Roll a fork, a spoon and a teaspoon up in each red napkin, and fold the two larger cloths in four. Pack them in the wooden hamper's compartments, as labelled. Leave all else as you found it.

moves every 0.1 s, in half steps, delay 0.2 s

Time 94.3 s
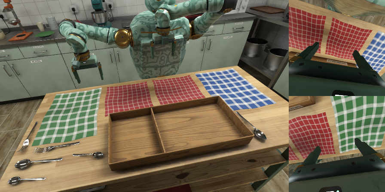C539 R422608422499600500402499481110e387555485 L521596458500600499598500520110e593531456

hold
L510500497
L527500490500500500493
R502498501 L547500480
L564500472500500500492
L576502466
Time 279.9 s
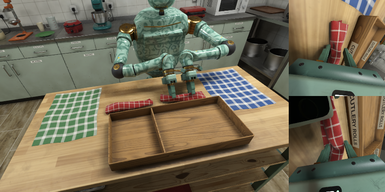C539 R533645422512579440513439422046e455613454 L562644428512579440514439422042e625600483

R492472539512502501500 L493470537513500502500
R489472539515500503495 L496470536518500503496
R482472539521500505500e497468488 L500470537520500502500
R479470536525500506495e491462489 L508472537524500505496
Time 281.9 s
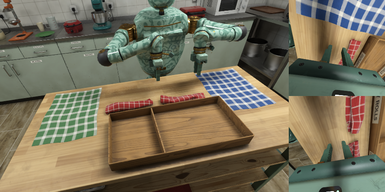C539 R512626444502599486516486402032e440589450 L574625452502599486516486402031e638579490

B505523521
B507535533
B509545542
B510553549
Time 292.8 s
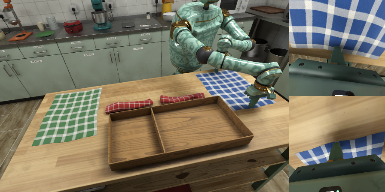C539 R635650401500600500401500487000e576591443 L623649494500600500401500487000e685615527

R500498503500500500540 L499498502500500500540
R500500503500500500522 L499498502500502500519
hold
L500500500500500500500
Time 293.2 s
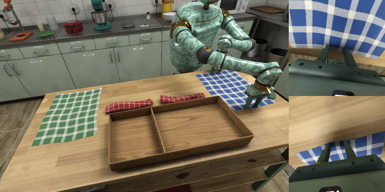C539 R635650401500600500401500487055e577590443 L623649494500600500401500487056e685615527

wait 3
R502498501
R503498502 L497500500
R502500504
R502500504 L497500500
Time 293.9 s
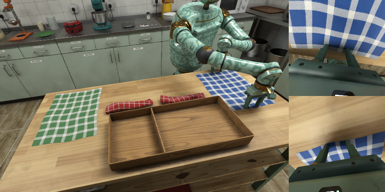C539 R636650401500600500401500487056e577590443 L623649494500600500401500487056e685615527

L497498498498498499500
L498498499
L500500500500500500500
hold
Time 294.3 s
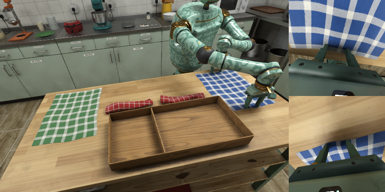C539 R636650402500600500401500487056e577591443 L623649494500600499401500486056e684615527

hold
hold
R499502502 L499502502
R502506501 L499504502
R502508501 L499506502
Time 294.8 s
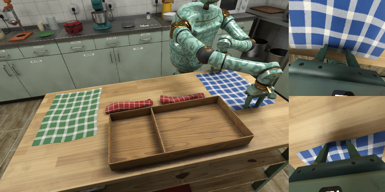C539 R636650402500600500401500487056e577591443 L623650494500600500401500487056e684615527

R499510502 L500508500
hold
hold
R502508501
R502508501501500498493 L500508500500500500493
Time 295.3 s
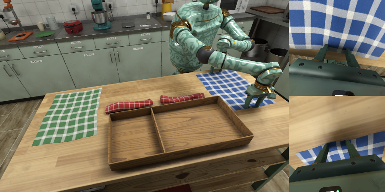C539 R636650402500600499401500486056e578591444 L623650494500600499401500487056e684615527

hold
L499506502
hold
R499508502501500498496 L502506501502500501497
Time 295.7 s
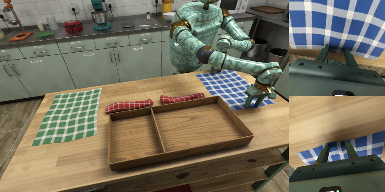C539 R636650402500600499401499486049e578591444 L623650494501600499401501487049e684615527

hold
R502508501501500498495 L500506500500500500494
hold
R502508501501500498495 L500506500502500501495
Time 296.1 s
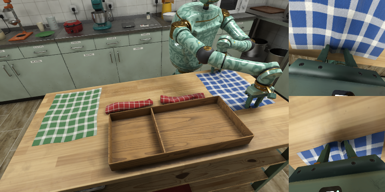C539 R636650402500600499401500486041e577591444 L623650494500600499401500487041e684615527

hold
R502508501501500498495 L500506500500500500495
hold
R500508500501500498495 L499508502500500500495
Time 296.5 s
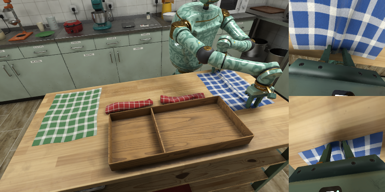C539 R636650402500600499401500486031e577591444 L623650494500600500401500487031e684615527

hold
R502508501501500498495 L502506501502500501495
hold
R502508501500500500495 L500506500500500500496
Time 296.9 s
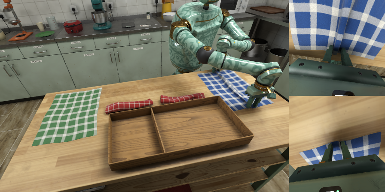C539 R636650401500600500401500486022e577591444 L623650494500600499401500487022e684615527

hold
R502508501501500498494 L500508500500500500494
hold
R500508503501500498496 L500506500502500501495
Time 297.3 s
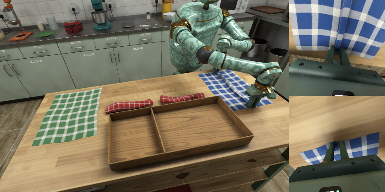C539 R636650401500600499401500486013e577591444 L623650494500600499401500487013e684615527

hold
R502508501500500500497
hold
R500508500501500498505
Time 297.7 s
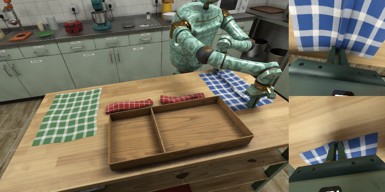C539 R636650402500600499401500486003e577591443 L623650494500600500401500487012e684615527

L502508501500500500490
hold
R500510500502500501497 L499506502500500500496
hold
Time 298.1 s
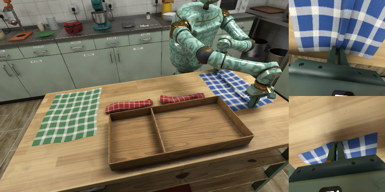C539 R636650402501600499401501486005e577591443 L623650494500600499401500487010e684615527

R499508502500500500505
R499508502500500500495 L500508500
hold
L500506500
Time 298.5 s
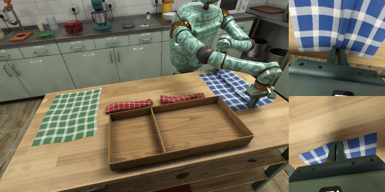C539 R636650402500600499401500486006e577591443 L623650494500600499401500487011e684615527

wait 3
R498510499
hold
hold
R500502500 L502500501
R500496500498502499500 L502492501503500500500
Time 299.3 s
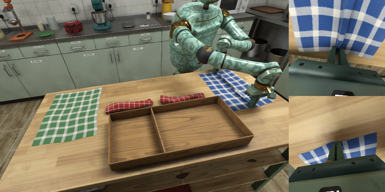C539 R636650402500600500401500486002e577591444 L623650494500600499401500487011e684615527

R500484500496502499500 L502478501
R499472502494500498500 L500468503
R500464500494500498500 L502462504
R503462500493500500500 L504460501
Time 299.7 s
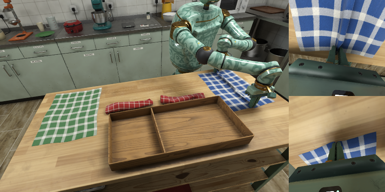C539 R636649401501600498401500487002e576590443 L623648493500600500401500487011e685612526

R504462501493500500500 L507460500
R504464501491502499500 L509460501502500501500
R506462499490502497500 L512460501e511468495
R507460500490502497500 L514460501501502498500e512470497
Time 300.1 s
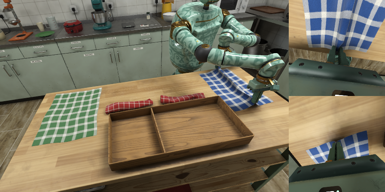C539 R637641401502600493401501487002e573586442 L624639494500600500401500487011e687604523

R510462500490502497500 L518462503
R513462499491502499500 L519462501500502500500
R514464501491500499500 L520464502e521460505
R516464502490500497500 L520466502500502500500e523454506
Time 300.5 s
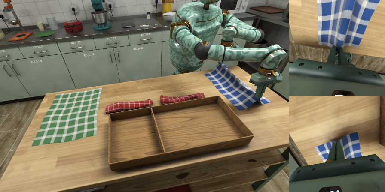C539 R639632401503599485401502489002e572583441 L627631494501600501401501488011e690596522

R515468503490502497500 L522468504e521462508
R516470502490502497500 L523472502500502500500e520472510
R520472502491502499500 L526474502e521478512
R522472504492502497500 L528474503500502500500
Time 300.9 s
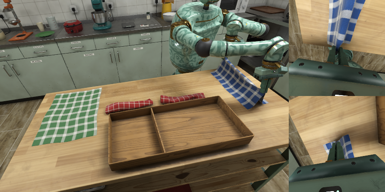C539 R642625401505597477401502489002e573579441 L632623494500600500401500489011e695588524

R525472503492502497500 L532474503
R528474503492502497500 L532476503501502498500
R530476502491502499500 L535478503e526468522
R530476502491502499500 L536478504500502500500e528470525
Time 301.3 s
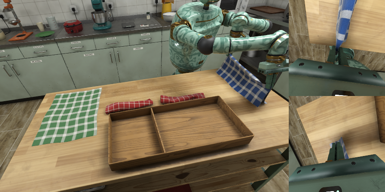C539 R647619402506596471401504491002e576576442 L638617495500600500400500490011e700583527

R531478505494502498500 L536480504
R528482505494502498500 L532484503
R523488502494500498500 L525490503500502500500
R514490501496500499500 L518494503
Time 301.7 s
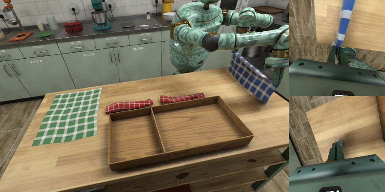C539 R654614402507594466400504492002e583573445 L647613495500600500400500492011e705577532

R507494500 L509496501
R502498501
hold
hold
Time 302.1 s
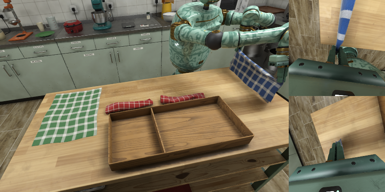C539 R658612402507593463400504492002e586572447 L651611495500600500400500493011e708577535

hold
hold
hold
hold
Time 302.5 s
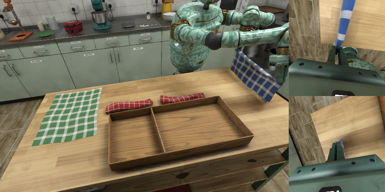C539 R658612402507593463400504492002e586572447 L651611495500600500400500493011e708577535

hold
hold
hold
hold
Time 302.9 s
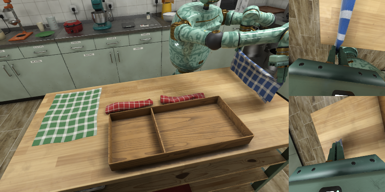C539 R658612402507593463400504492002e586572447 L651611495500600500400500492011e708577535

hold
hold
hold
hold
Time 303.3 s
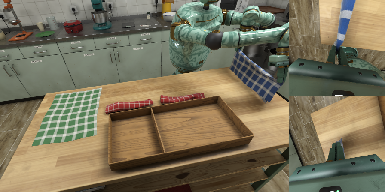C539 R658612402507593463400504492002e586572447 L651611495500600500400500493011e708577535

hold
hold
hold
hold
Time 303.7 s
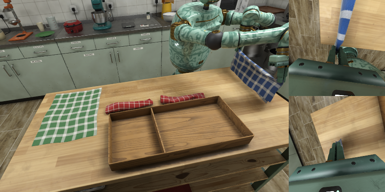C539 R658612402507593463400504492002e586572447 L651611495500600500400500493011e708577535

hold
hold
hold
hold
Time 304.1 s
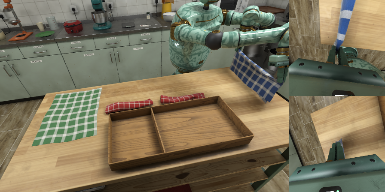C539 R658612402507593463400504492002e586572447 L651611495500600500400500493011e708577535

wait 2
R493500500501500498500 L494502501
R486502499504500498500 L487504501
R478506499507500497500 L480508500501500498500
R476510500508500496500 L474512501
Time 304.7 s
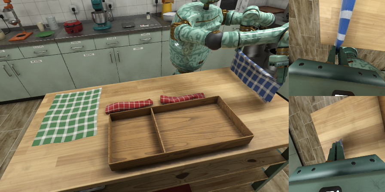C539 R657612402507593464400505492002e586572446 L651611495500600500400500492011e708577534

R470512501509500494500 L471514499500500497500
R467514498511500495500 L468516499
R467516498511500495500 L468516499500500497500
R468518499510500497500 L468518499
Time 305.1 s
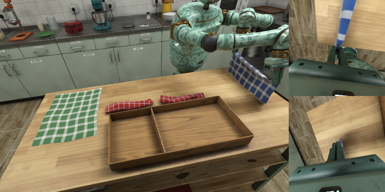C539 R652614402510595469401508492002e579574443 L645614495502600501400502493011e704577531

R468518499508500496500 L468520499500500497500
R468518499508500496500 L471520499500500497500
R470520498508498496500 L471520499501500496500
R471522499511498495500 L473522500
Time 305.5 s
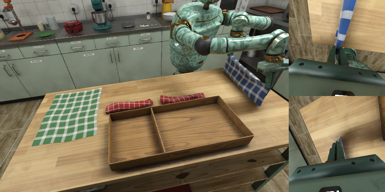C539 R645618402513596476401512493002e571577441 L639618495504600501400504492011e699579527

R471524499511500495500 L473522500501500498500
R474524498508500496500 L473524500501500496500e473520483
R474524498508500496500 L473524500
R473524500508500496500 L474524498500500497500
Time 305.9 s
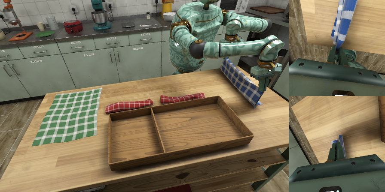C539 R638624401516597483401515493002e564581439 L632623494507600502401507492011e694581523

R473526500508498496500 L474524498500500497500
R475524497508498496500 L474524501501502496500
R475524497508500496500 L476526500
R476526500508500496500 L476526500501500498500
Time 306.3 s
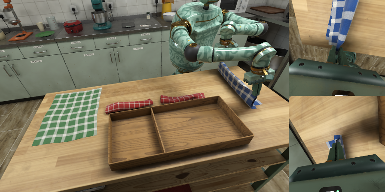C539 R633629401519597489402519493002e558584439 L627629494510600502401510492011e688585519

R476528500507498497500 L476526500500500497500
R477526498505498496500 L478528499500500497500
R477526498506498495500 L478528499500500497500
R477526498508498496500 L477528501
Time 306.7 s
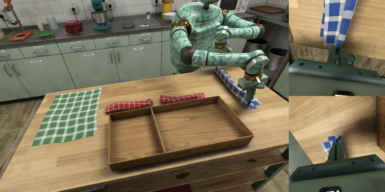C539 R627636400522597495403522494002e553588439 L621635493512599503401513493011e682588517

R476528500507498497500 L477528501500500497500
R478528499505500496500 L478528499501500496500
R481526499505500496500 L481526499
R481524499507498497500 L483522500501500498500
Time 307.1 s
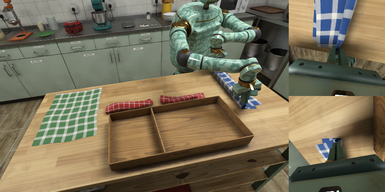C539 R622642400525597501403525493002e548592440 L617642493515599503401515493011e677592515

R487518501505498496500 L487518501e484520498
R492512501 L490512500e486518499
R494506501 L494506501
hold
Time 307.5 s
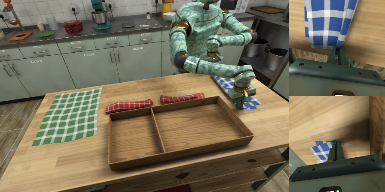C539 R618647399527596505404527494002e546594440 L613647493517599504402517493011e672596514

hold
hold
R497496498502500501516 L496498499498500499515
R494492498 L494496498
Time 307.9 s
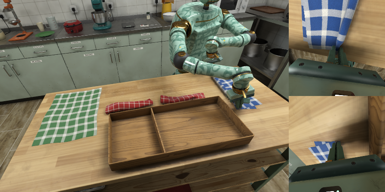C539 R618648399527596505404528494002e545595440 L612648493517599504402517493011e672597514

R494494498
L497498500
hold
hold
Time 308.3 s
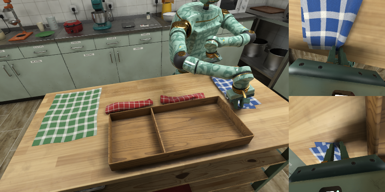C539 R617647399527596506404527494018e545594440 L611647492517598503402517493017e671597514

hold
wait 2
R499488502498500503500 L497490500502500501500
R496478502496500509503 L496482499499500504503
R493468503496500516500 L496474499499500509500
